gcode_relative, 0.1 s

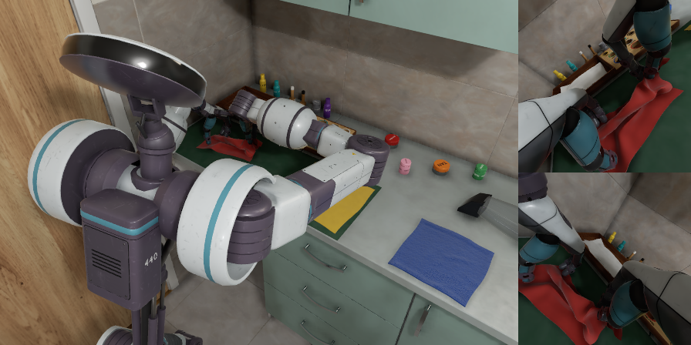R 718 125 67, 2 2 -100, 98 19 2, 0, tips 22 45 154, 30 61 154, 11 62 155. L 717 283 29, -9 6 -99, -94 32 11, 62, tips 21 -17 154, 30 -99 154, 5 -99 154. Base. Camera -394 -490 1004, 66 35 -66, 43 -90 -5

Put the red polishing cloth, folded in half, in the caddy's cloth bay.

T1 G91 G1 X6.8 Y-3.2 Z-2.5
T2 G91 G1 X5.8 Y-2.0 Z0.0 A0.0 B0.0 C0.0 S63.8
